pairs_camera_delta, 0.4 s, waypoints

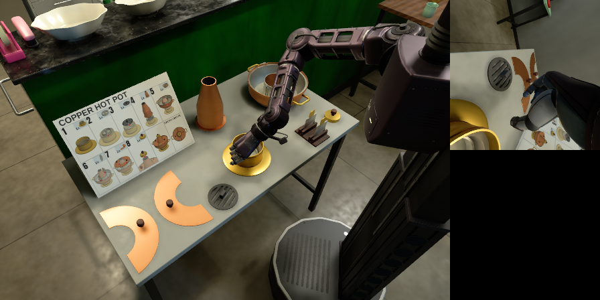R 40 26 1072, -44 35 83, -55 63 -55, 27, tips 12 12 105, 13 67 106, 5 37 62, -8 33 55, -18 33 50. Base. Camera 1694, 0 -66 -75

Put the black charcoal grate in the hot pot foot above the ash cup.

position x=-44 y=+105 z=-19 rotation rx=+0.9 ry=-2.7 rz=-0.7 grip=+1 thumb thumb_x=+0 thumb_y=+0 thumb_z=+0 index index_x=+0 index_y=+0 index_z=+0 middle middle_x=+0 middle_y=+0 middle_z=+0 ring ring_x=+0 ring_y=+0 ring_z=+0 little little_x=+0 little_y=+0 little_z=+0
